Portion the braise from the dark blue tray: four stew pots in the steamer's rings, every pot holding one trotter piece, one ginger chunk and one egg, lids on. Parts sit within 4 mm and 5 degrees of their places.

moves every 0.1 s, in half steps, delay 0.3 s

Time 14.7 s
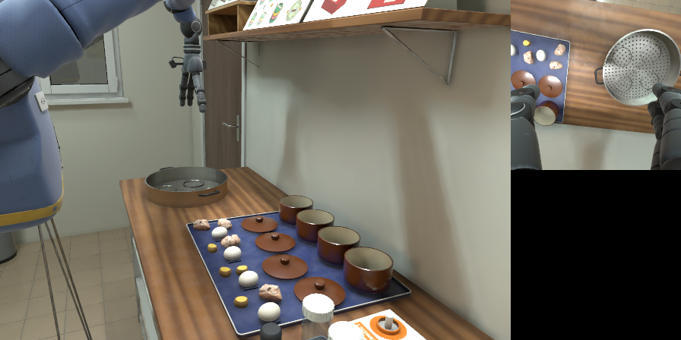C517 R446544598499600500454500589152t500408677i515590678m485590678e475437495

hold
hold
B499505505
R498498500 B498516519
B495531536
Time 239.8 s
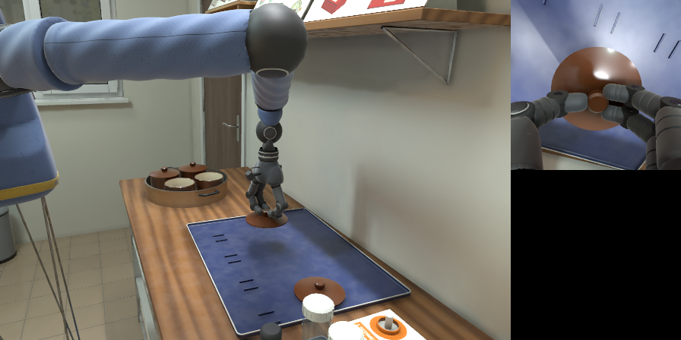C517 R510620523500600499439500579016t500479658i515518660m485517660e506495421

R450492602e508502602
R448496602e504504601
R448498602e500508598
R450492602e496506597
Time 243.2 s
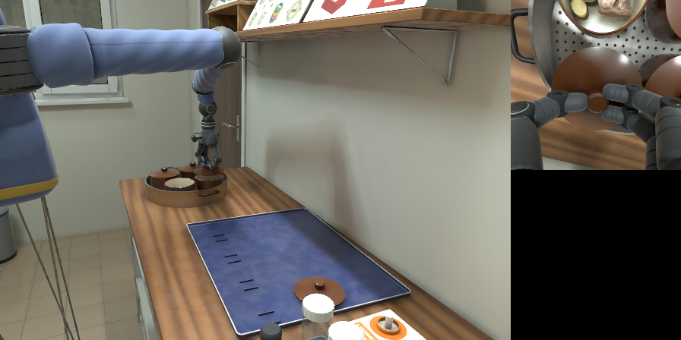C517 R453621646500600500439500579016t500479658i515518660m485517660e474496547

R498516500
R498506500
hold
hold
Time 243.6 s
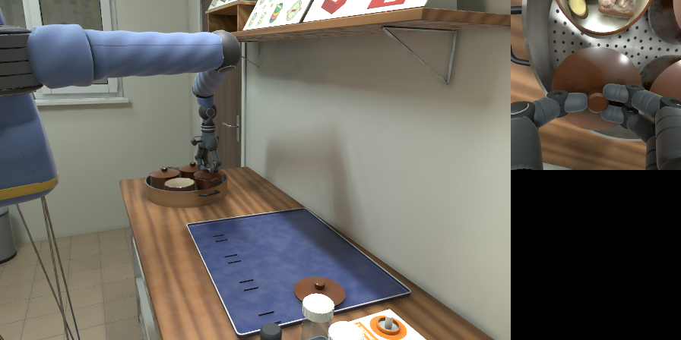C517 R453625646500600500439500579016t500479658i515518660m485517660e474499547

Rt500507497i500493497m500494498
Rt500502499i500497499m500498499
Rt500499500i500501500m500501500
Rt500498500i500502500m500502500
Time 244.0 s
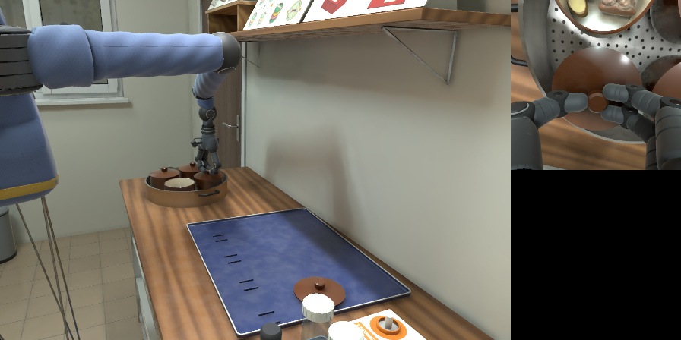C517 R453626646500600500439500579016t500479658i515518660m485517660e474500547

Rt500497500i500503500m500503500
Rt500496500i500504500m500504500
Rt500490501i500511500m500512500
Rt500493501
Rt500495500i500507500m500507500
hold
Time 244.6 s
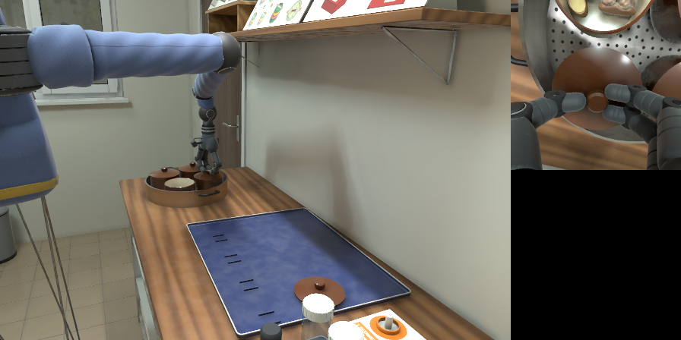C517 R453626646500600500439500579023t500475658i515521660m485521660e474500547

hold
hold
R498494498
R502468488
R512442474t500501500
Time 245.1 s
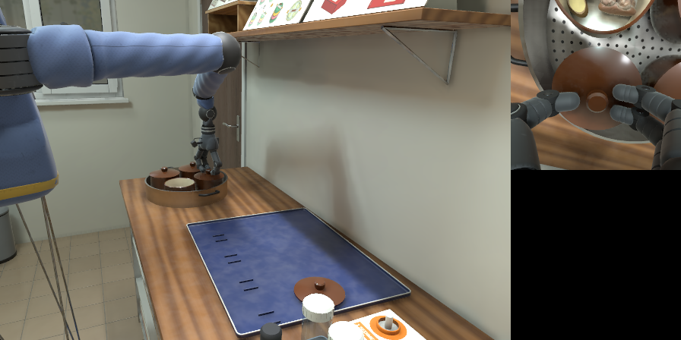C517 R453626646500600500439500579040t500468658i515530660m485530660e474500547

R529450441
R543478411e556484426
R550498396e561492414
R550500396e557492412
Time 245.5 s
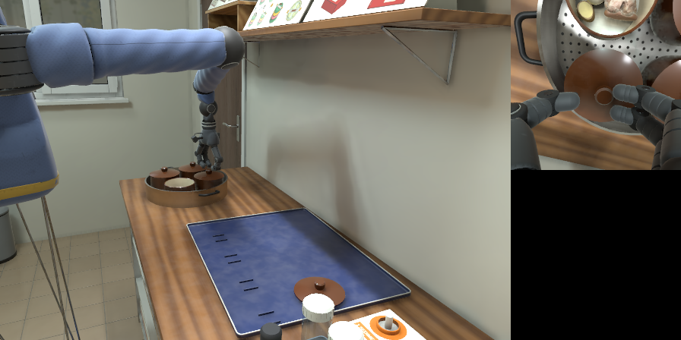C517 R455618642500600500439500579039t500468658i515530660m485530660e476496544

R548502396e554496409
R548500396e550500408
R548502396e546500405
R548502398e542500405
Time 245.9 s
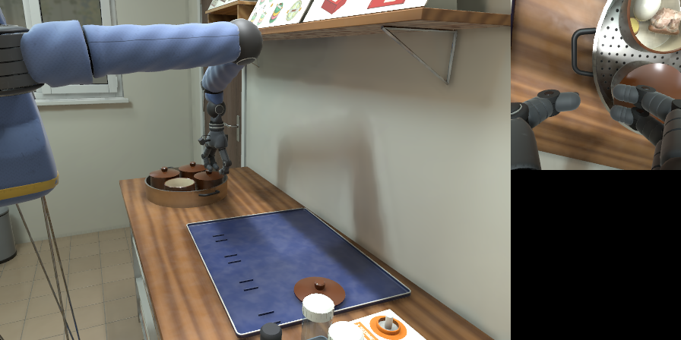C517 R466618621500600501439500579039t500469658i515530660m485530660e489492526

R548504398e535498407
R550504398
R550506398
R548506398
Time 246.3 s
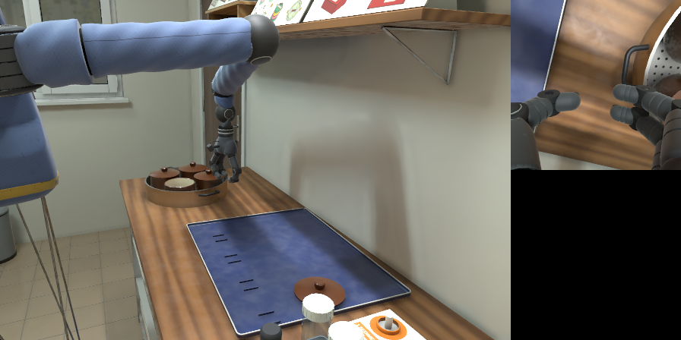C517 R476619599500600501439499579039t500469658i515530660m485530660e499491505

R548508398e523504401
R550508396e516498403
R548508398
R546510395
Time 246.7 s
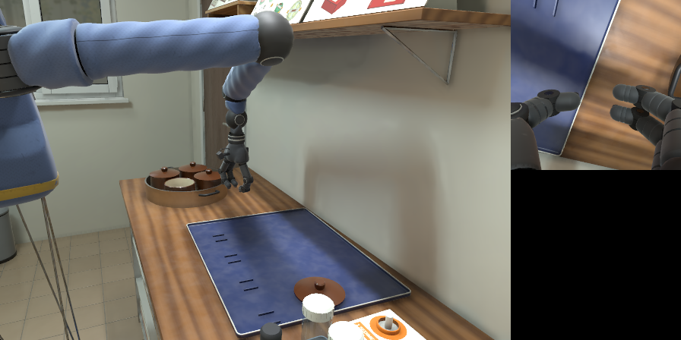C517 R487621577500600501439499579039t500469658i515530660m485530660e506491483

R550504398e505504399
R550506398e501506404
R549506400e498506400
R548506398e494508401
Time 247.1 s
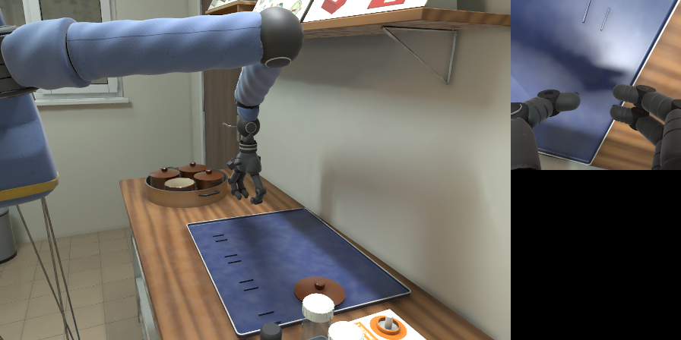C517 R498623555500600501439499579039t500469658i515530660m485530660e509491461

R546510397e490510402
R548506398e487510405
R550506398e484512409
R550506398e481512412
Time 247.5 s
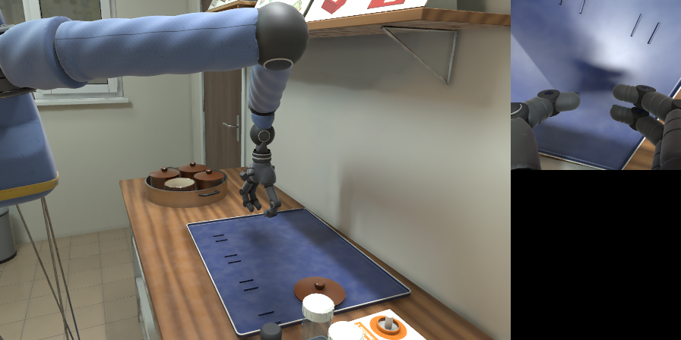C517 R508625533500600500439500579039t500469658i515530660m485530660e508492439

R548508396e477514412
R548508398e474530407
R548508398e472538410
R550506398
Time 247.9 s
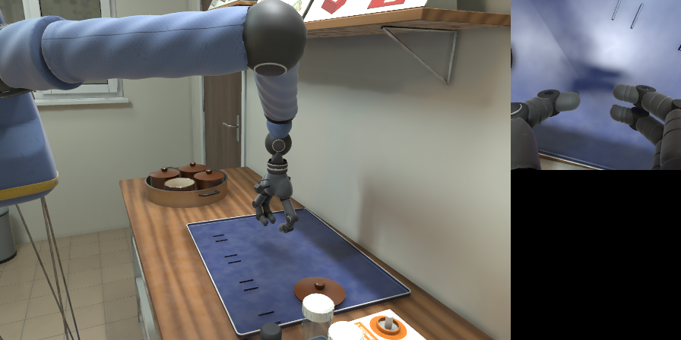C517 R519627512500600501439499579039t500469658i515530660m485530660e505493418

R550506398498500500500
R550506398
R547506399
R547506399e471512445
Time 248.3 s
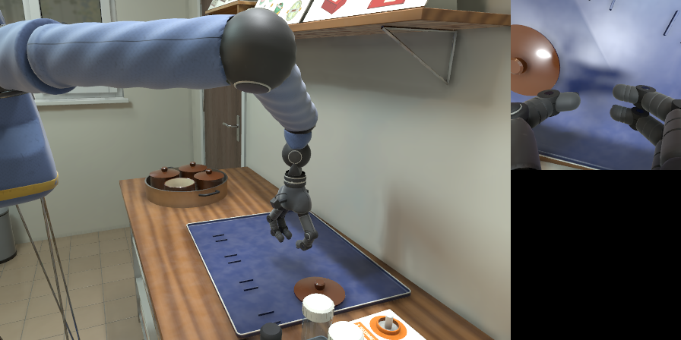C517 R530629490500600501439499579039t500469658i515530660m485530660e499499399

R541506410e475506454
R531504431
R516500460
hold
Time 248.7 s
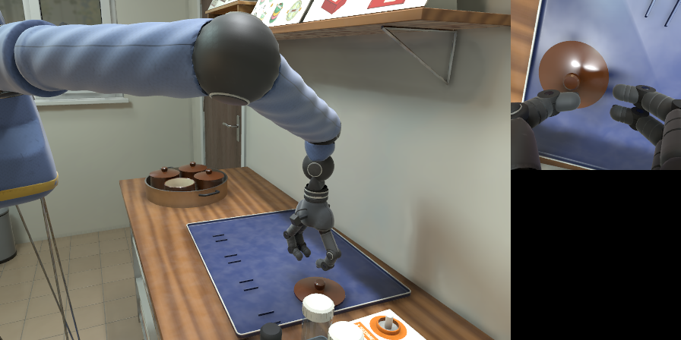C517 R541632469499600500438499579039t500469658i515530660m485530660e492502385

hold
hold
hold
R498496500
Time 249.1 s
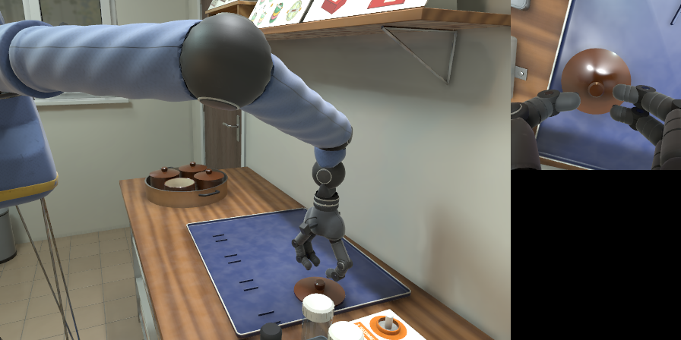C517 R544632462500600500439500579039t500469658i515530660m485530660e489503380

R500494500
hold
hold
hold
R498516500i500499500
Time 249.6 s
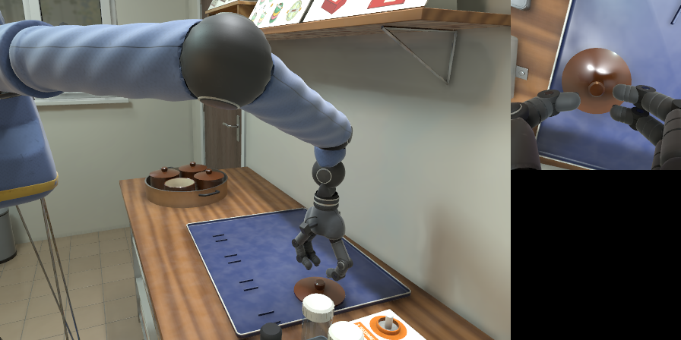C517 R544632461500600500439500579039t500469658i515530660m485530660e489502380

R498534500
R498544500e510526512
R498542500
R498534500
R498522502
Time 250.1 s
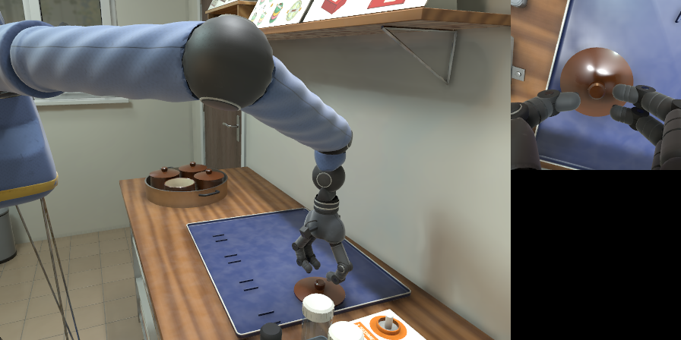C517 R545636462500600500439500579039t500469658i515530660m485530660e490503381

R496508501
hold
hold
hold
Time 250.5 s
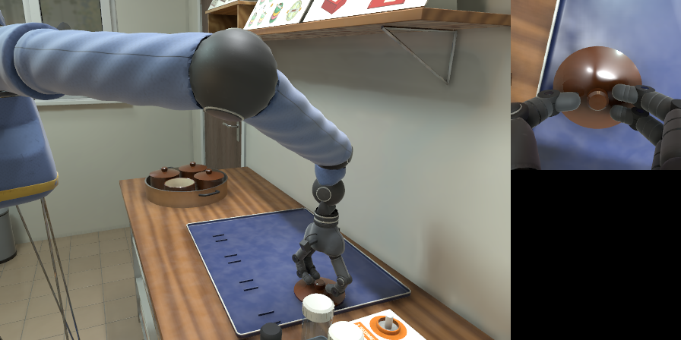C517 R545644462500600500439500579038t500469658i515529660m485530660e491507383

Rt500504500i500496500m500496500
Rt500512500i500488500m500488500
Ri500488500m500488500
Rt500509500i500488500m500488500
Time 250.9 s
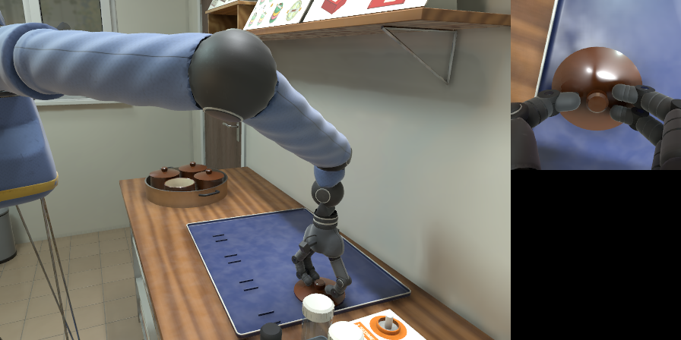C517 R545644461500600500439500579038t500469658i515529660m485530660e491507383

Rt500494500i500498500m500495500
Rt500497499i500498499m500499499
Rt500502496i500496496m500497497
Rt500508496i500493496m500494496
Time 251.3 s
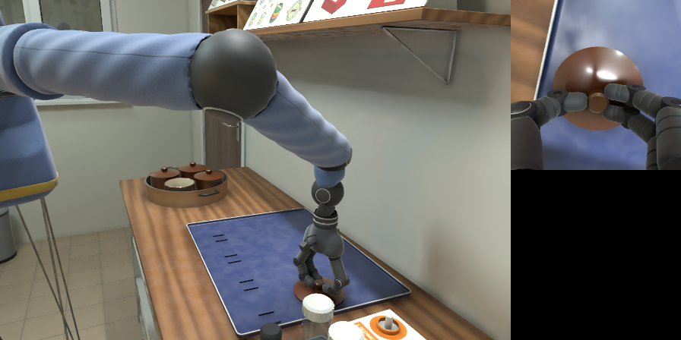C517 R545644462500600500439500579018t500478659i515519661m485519661e491507383

R498492500t500506497i500495497m500496497
R498472500t500507498i500493498m500494498
R496446501i500493498
R495420505t500507498m500494498
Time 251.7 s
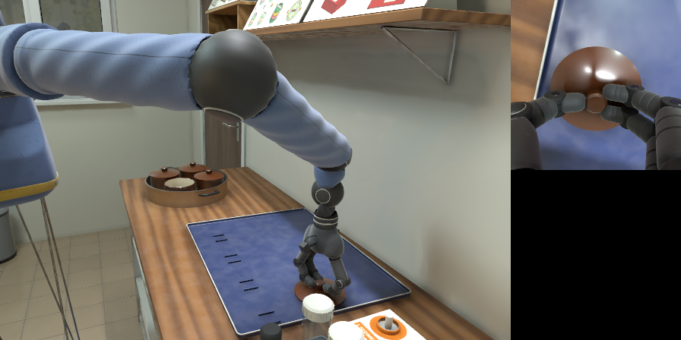C517 R545644461500600500439500579017t500477657i515517659m485517659e491507383

R492402511t500508497i500492497m500493498
R475406532t500509496i500491496m500492497e498478498
R458422557t500510495i500490495m500492496e509478514
R443452576e520482533
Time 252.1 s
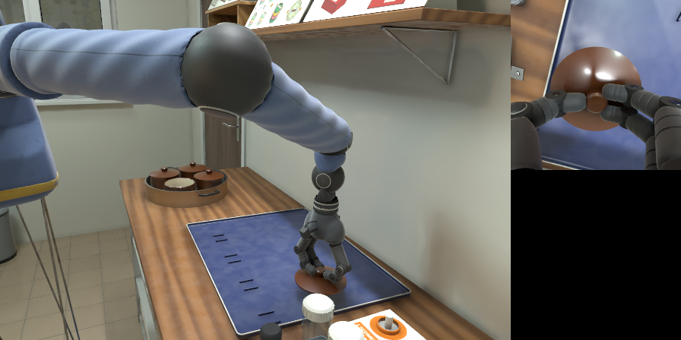C517 R544633462500600500439500579017t500477658i515517660m485516659e489505380

R435478587e527488546
R432492590e531494555
R432494590e531490557
R428496589
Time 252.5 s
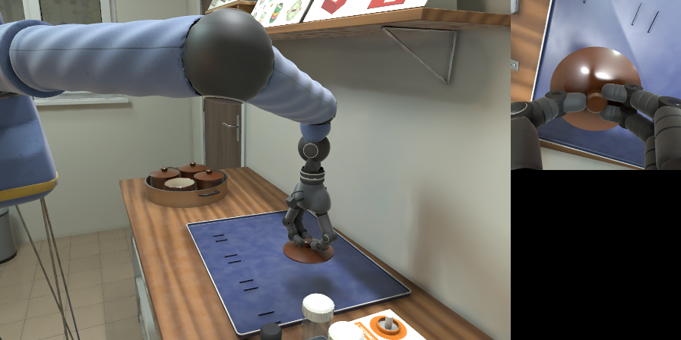C517 R535620474501600500439500579016t500477658i515516660m485515660e490501381

R428494589
R431494588
R433496588e528496571
R431496588e527490575
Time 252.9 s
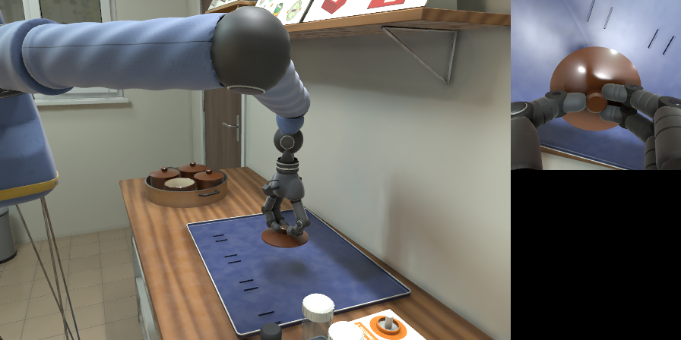C517 R522619493500600499439501579016t500477658i515516660m485515660e496499393

R430494590e526494581
R430494590e524500581
R433494588e521502584
R431494588e519498588
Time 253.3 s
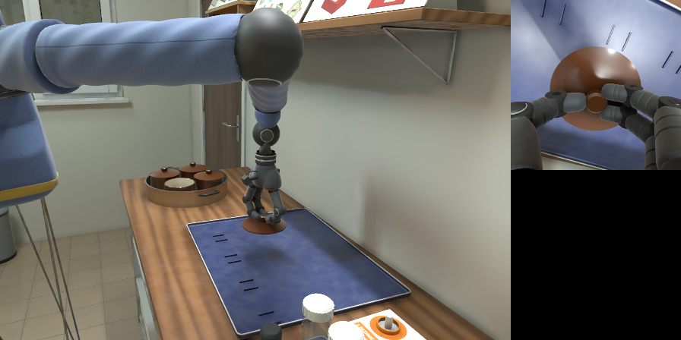C517 R508619512500600499439501579016t500477658i515516660m485515660e502498409

R431494588e516498591
R431496588e513502595
R432494590e511502596
R430496590e506502601
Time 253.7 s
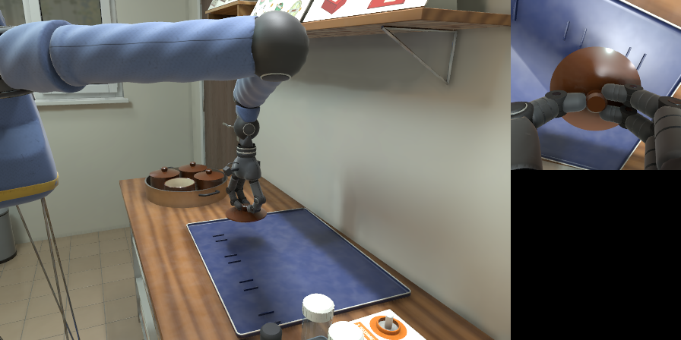C517 R494619531500600499439501579016t500477658i515516660m485515660e507497429

R430496590e502504600
R431496588e498500600
R433492588e490472608
R433494586e486470607
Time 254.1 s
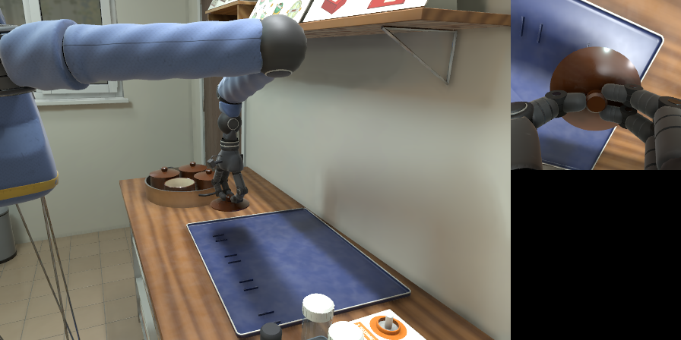C517 R480619549500600499439501579016t500477658i515516660m485515660e509496452

R431494588e483486603
R431494588e479502600
R431496588e475508599
R433494588e472506596
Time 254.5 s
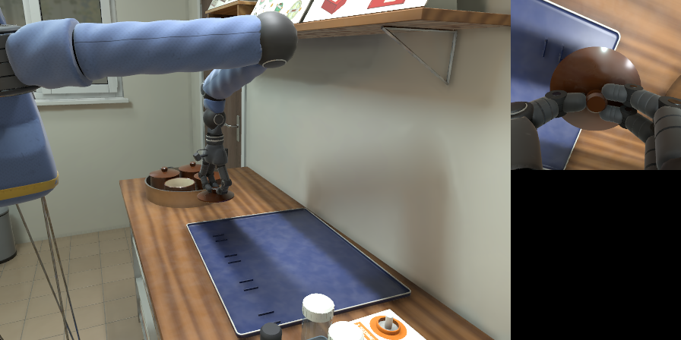C517 R466618568500600499439501579016t500477658i515516660m485515660e507492476

R430496590e468508597
R431496588e464508595
R431496588e460506594
R431494588e449476598
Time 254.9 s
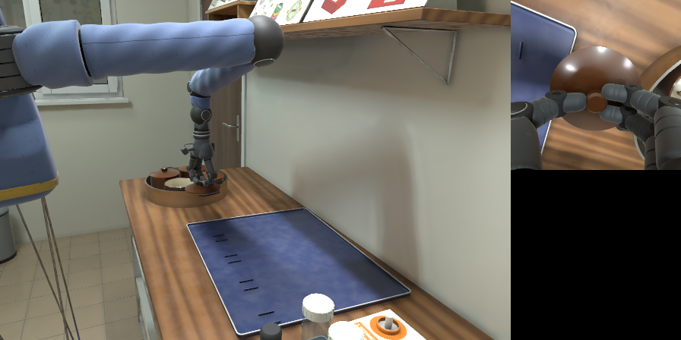C517 R452618587500600499439500579016t500477658i515516660m485515660e502492498

R430494590e443472598
R430494590502500498500e445492591
R434496582e449508579
R447506567e456514564
